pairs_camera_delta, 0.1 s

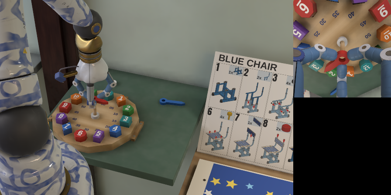R -148 10 1371, 0 78 63, 4 -63 78, 19, tips 0 -18 132, 16 9 132, -15 8 132. Base. Camera 935, 0 -79 -62

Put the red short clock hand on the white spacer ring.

position x=+0 y=+1 z=+2 rotation rx=-0.2 ry=-0.3 rz=-1.2 grip=-15 thumb thumb_x=+0 thumb_y=+2 thumb_z=-1 index index_x=-3 index_y=-3 index_z=-2 middle middle_x=+4 middle_y=-2 middle_z=-2 | base forward=+0 left=+0 turn_left=+0.0
